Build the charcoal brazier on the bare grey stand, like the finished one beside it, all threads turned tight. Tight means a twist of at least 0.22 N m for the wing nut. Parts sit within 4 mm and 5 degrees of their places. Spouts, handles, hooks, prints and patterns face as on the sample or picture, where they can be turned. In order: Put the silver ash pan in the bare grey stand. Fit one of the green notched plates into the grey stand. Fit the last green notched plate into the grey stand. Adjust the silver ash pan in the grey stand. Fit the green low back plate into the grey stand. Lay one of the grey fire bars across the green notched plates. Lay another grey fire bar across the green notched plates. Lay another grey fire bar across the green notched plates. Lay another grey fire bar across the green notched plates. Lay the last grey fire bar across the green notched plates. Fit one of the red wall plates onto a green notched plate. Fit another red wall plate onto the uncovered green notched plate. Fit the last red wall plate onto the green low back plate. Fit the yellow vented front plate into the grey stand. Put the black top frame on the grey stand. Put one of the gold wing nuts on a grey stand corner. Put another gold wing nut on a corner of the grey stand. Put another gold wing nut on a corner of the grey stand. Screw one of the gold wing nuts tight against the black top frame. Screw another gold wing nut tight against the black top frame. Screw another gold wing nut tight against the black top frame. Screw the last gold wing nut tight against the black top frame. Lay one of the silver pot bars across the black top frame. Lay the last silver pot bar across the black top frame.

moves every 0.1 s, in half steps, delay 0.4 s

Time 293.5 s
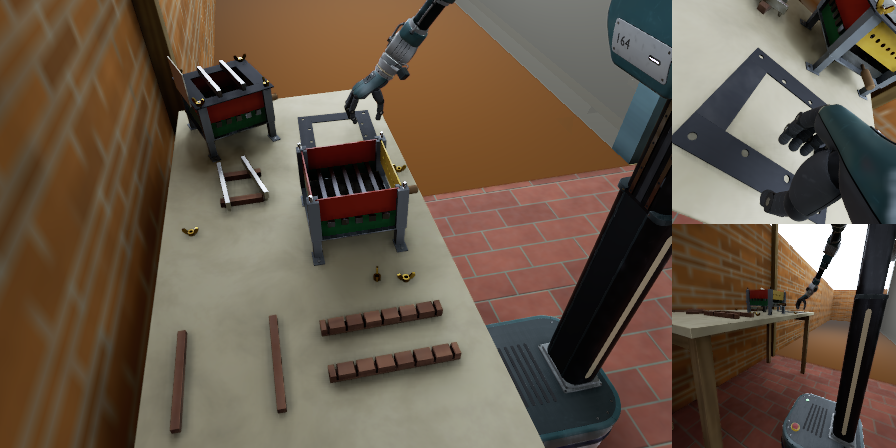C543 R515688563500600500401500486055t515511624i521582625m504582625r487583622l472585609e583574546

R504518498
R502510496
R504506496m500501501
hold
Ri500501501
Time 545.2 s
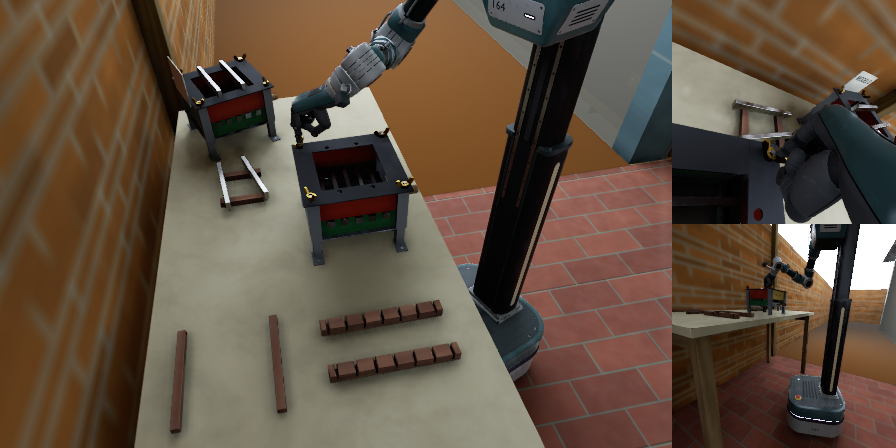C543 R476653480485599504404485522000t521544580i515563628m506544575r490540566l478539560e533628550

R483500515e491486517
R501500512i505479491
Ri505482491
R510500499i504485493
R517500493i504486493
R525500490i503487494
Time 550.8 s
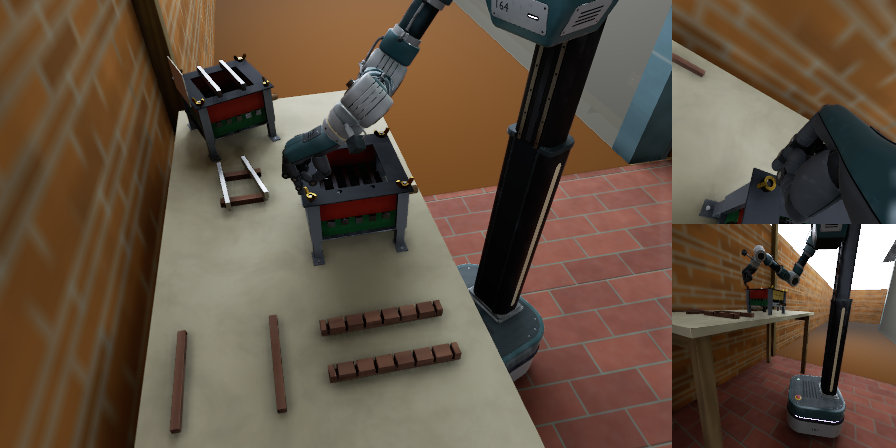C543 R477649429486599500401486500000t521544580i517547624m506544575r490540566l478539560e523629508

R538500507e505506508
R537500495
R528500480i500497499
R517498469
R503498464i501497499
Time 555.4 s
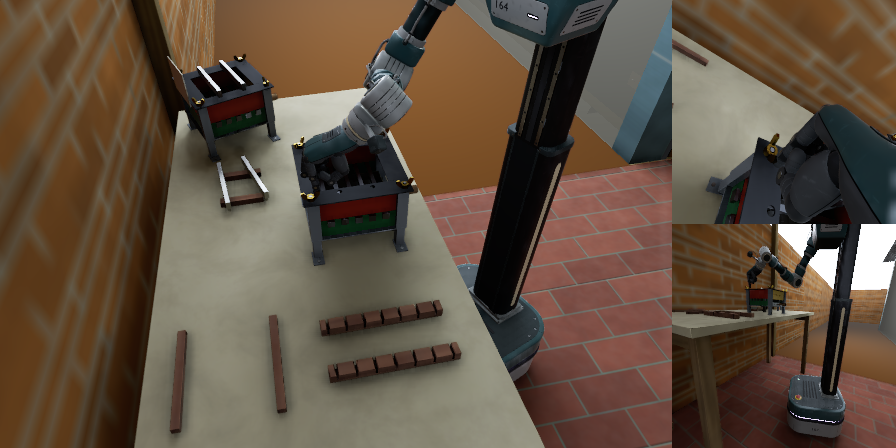C543 R486652432486599500401486500000t521544580i517551625m506544575r490540566l478539560e527632511

R470498504
R477498516
R486498527i499506501
R501500532
R513500533i499507502
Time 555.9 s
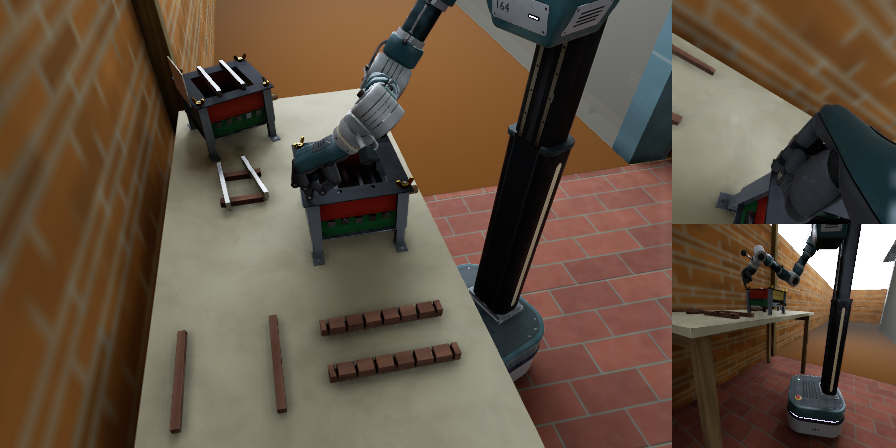C543 R480652425486599500401486499000t521544580i518545624m506544575r490540566l478539560e524630505

R524500530i499507502
R532500523i499508502
R537500509
R539500495
R532500480i499501499
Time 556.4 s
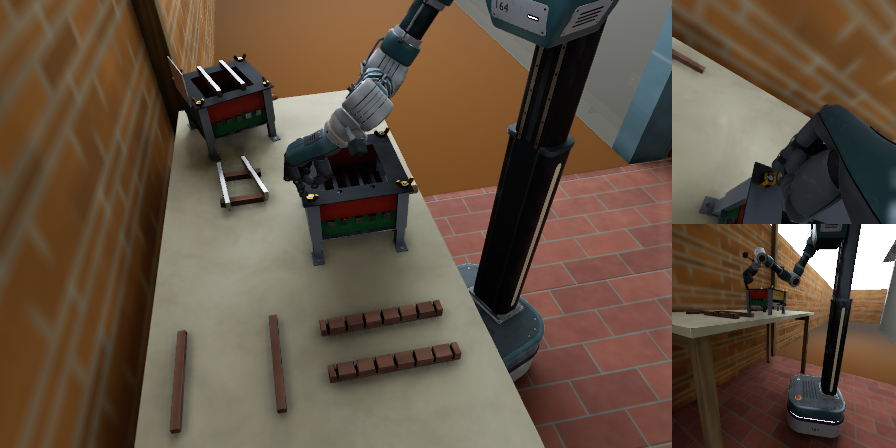C543 R477652430486599500401486499000t521544580i517547624m506544575r490540566l478539560e524631511

R520500472
R507498464i500499499
R495498463i500499499e488490469
R483500466i500499499
R472498472
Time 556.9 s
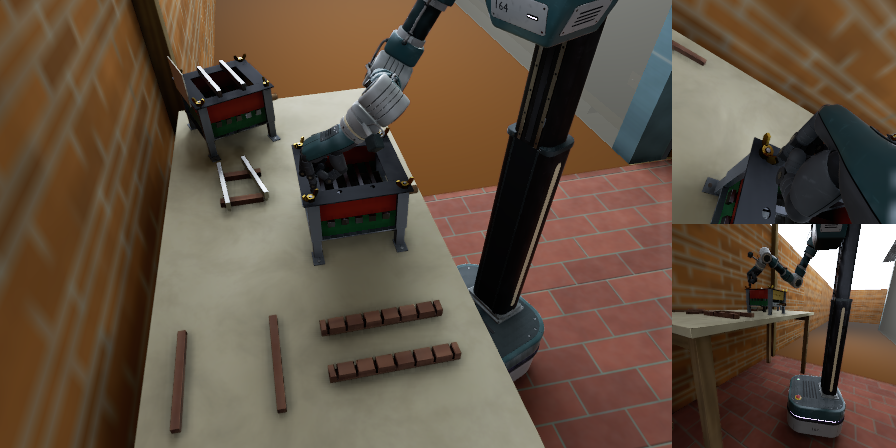C543 R485652433485599500401485500000t521544580i516554626m506544575r490540566l478539560e527633512

R467498487i499506501
R468498501
R475500516
R486498527i499507502
R499498532i498508502
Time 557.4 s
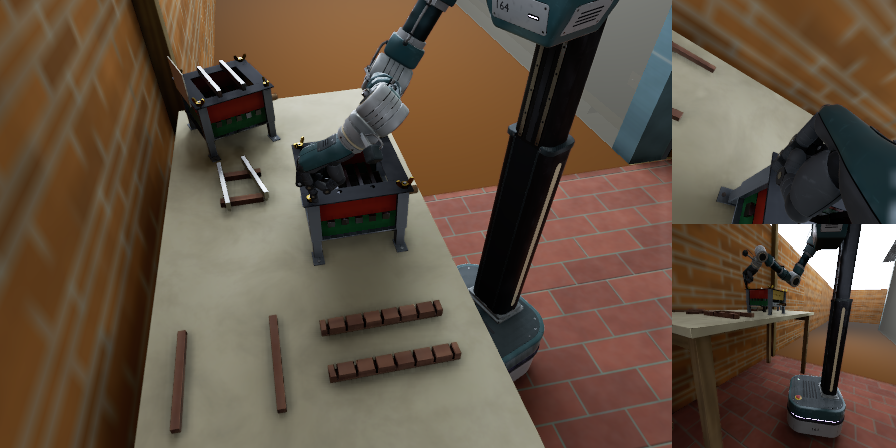C543 R482652425486599500401486500000t521544580i517546624m506544575r490540566l478539560e525631505

R511500533i498508502
R524500530i499508501
R530500523
R523500512
Ri499502500
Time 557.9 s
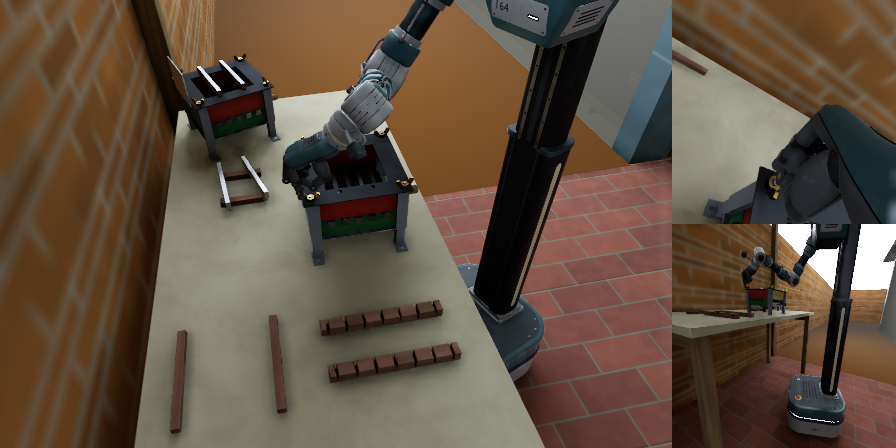C543 R477652429486599500401486499000t521544580i517548625m506544575r490540566l478539560e524630509

hold
Ri500500499
Ri500500499
R510500499i500499499
R516500499i500499499
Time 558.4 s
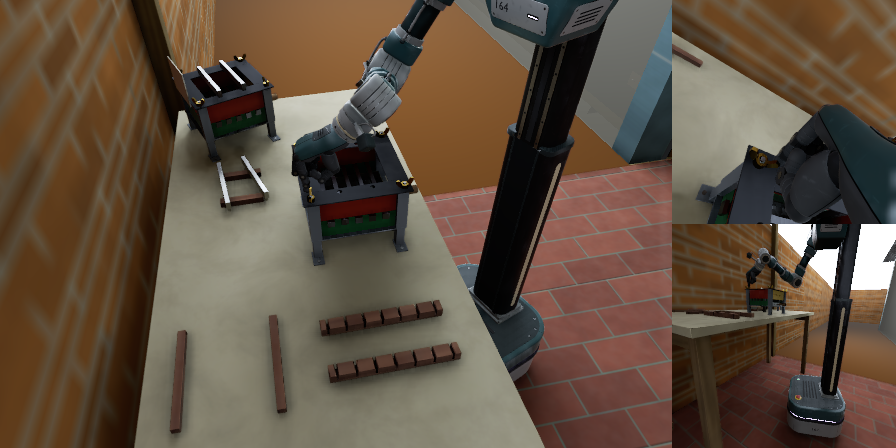C543 R481652434485599500401485500000t521544580i516554626m506544575r490540566l478539560e526632514

R522498498i500498499
R525498494i500497499
hold
R514500495i500496498
Ri501492497e494496502
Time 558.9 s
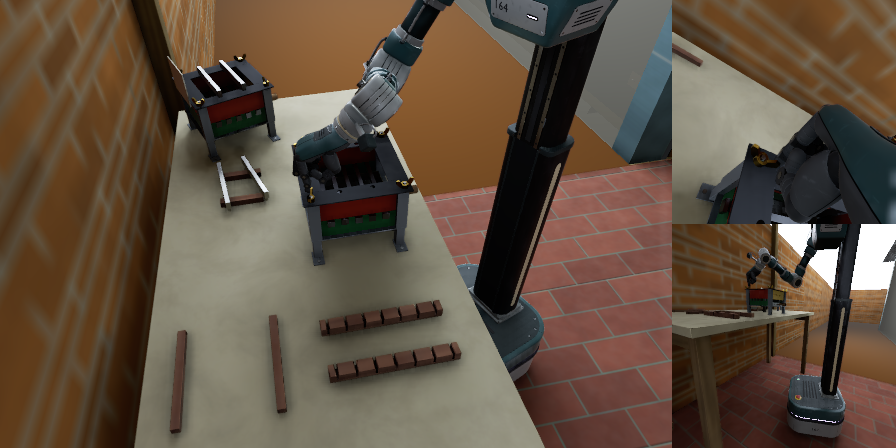C543 R481652435485599500401485500000t521544580i516554626m506544575r490540566l478539560e526632514

Ri501491497
Ri502489497
R512500495500500498500i502489496
R515500491500508498500i502488496
R517500485500520500500
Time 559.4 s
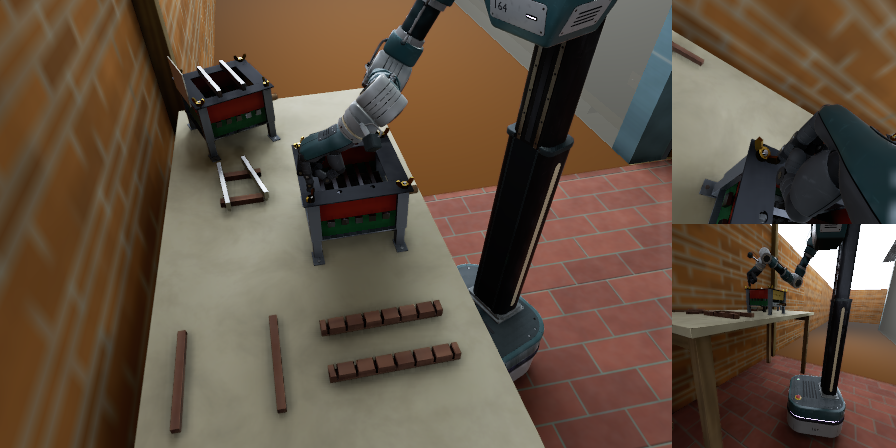C543 R483652434485599500401485500000t521544580i516557627m506544575r490540566l478539560e527632514

R522500482500526500500i502487496
R524500478500526498500i502486495
R524500478500524498500
R522500476498522500500i503484494
R522500476498516500500i503482494
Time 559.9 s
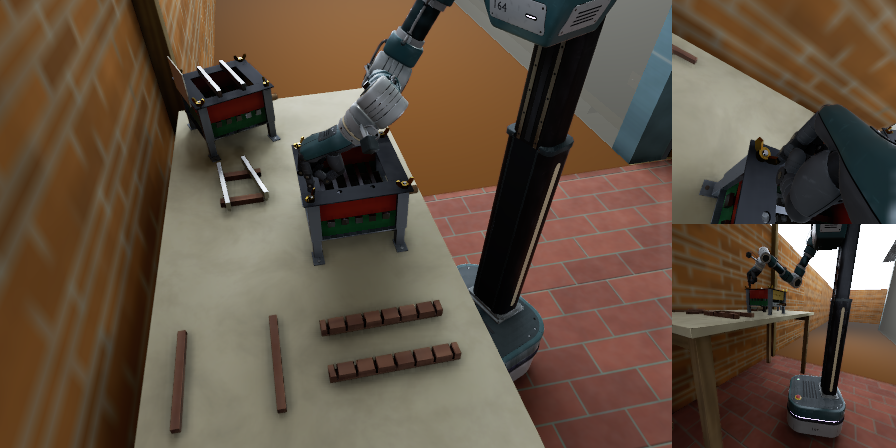C543 R484652434485599501401485508000t521544580i516556627m506544575r490540566l478539560e527632510

R522500478498508498500i503481493
Ri504479493
Ri504478492
Ri504477492
hold
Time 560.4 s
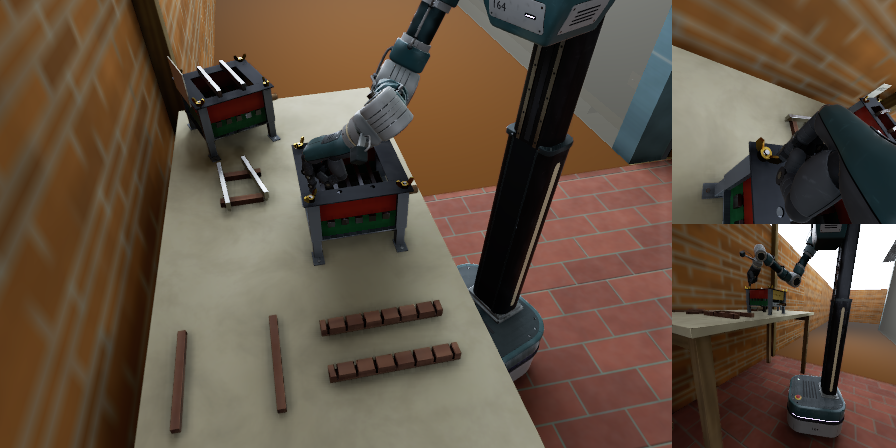C543 R485652433486599505406485531000t521544580i515559627m506544575r490540566l478539560e531633500

Ri505472490
Ri506469489
Ri506468488
R516500481498498500500i506467487
Ri507465486
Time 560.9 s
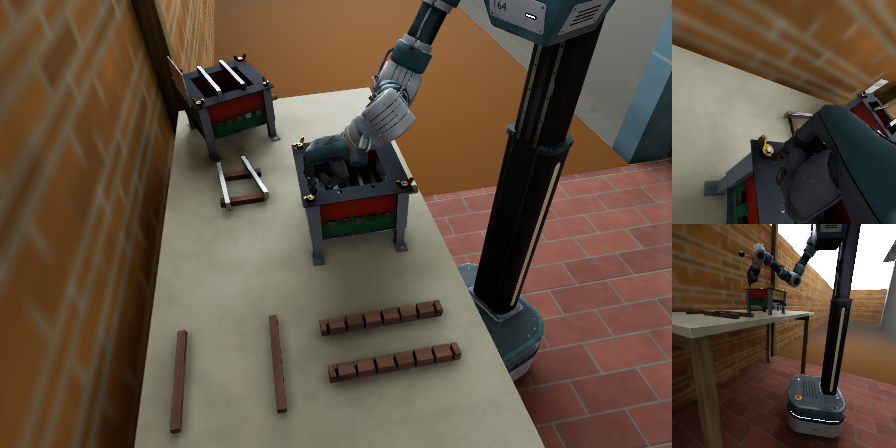C543 R486652432486599505407485532000t521544580i515563628m506544575r490540566l478539560e531633499

R518498479498498498500i507465485
R518498479498498498500i507464485
R520500480498498498500i507462484
R520498480498498498500i508461483
R520498480498498498500i508460482
R520500478i508460481
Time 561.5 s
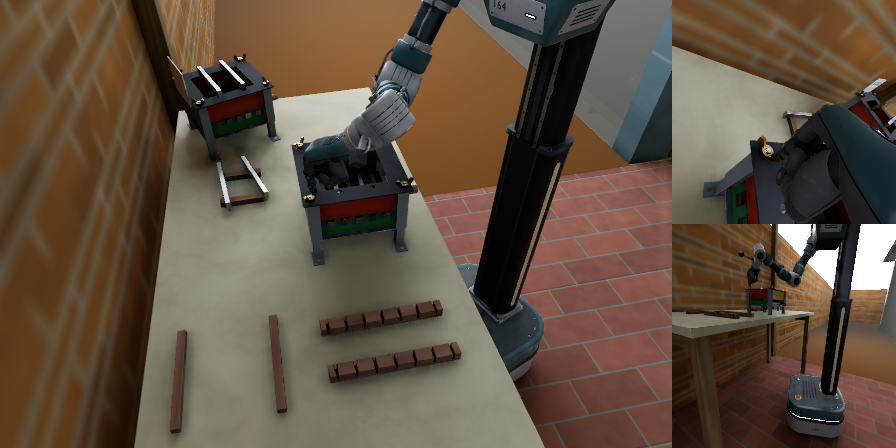C543 R486652432486599506407485534000t521544580i515561628m506544575r490540566l478539560e532633498

Ri508460481
hold
hold
R507498491i508460481
R494496502
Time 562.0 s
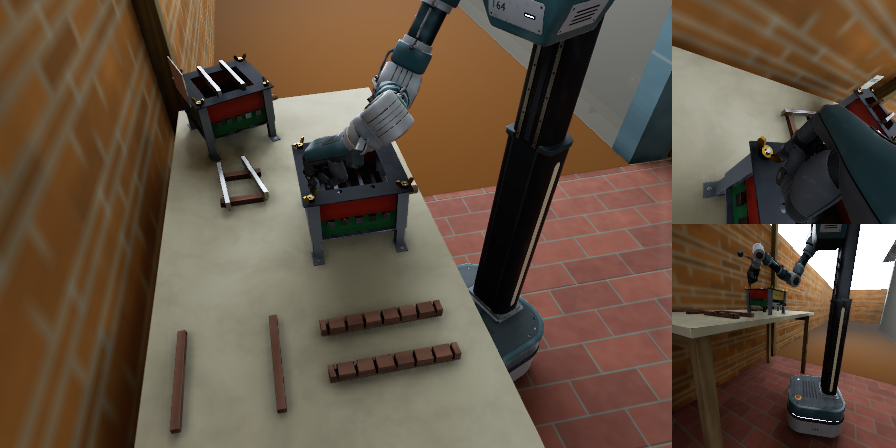C543 R486652432486599506408485536000t521544580i515560628m506544575r490540566l478539560e532633497

R492484505
R496468502
R500456494
R507456489i504482489e508498477
R500474494i499503502e516504479
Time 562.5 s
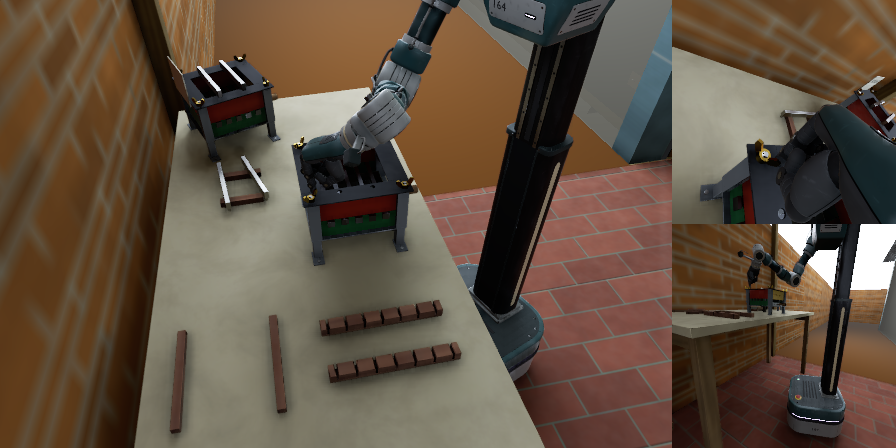C543 R484652433487599506408485535000t521544580i517551626m506544575r490540566l478539560e531633499

Ri499506504
Ri499505503
Ri499504502
R504498498i499502501
Ri499503501
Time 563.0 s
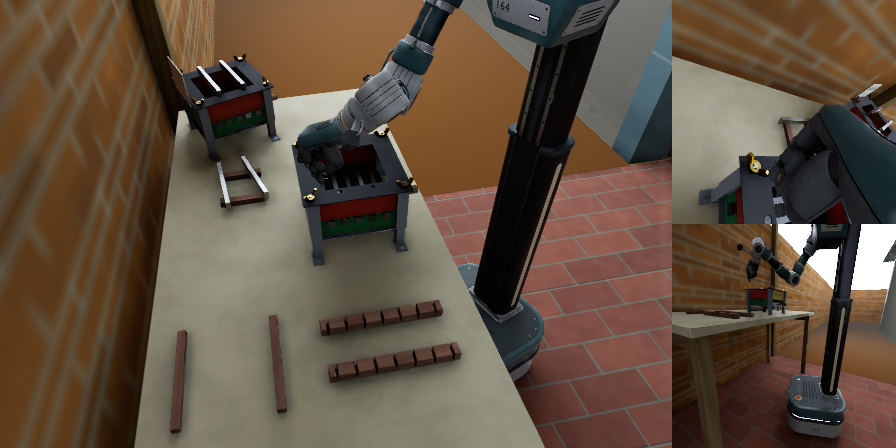C543 R484644432487599505407486534000t521542581i520534619m506544575r490540566l478539560e531632496

Ri500502501
R504498498i499504501
hold
hold
hold
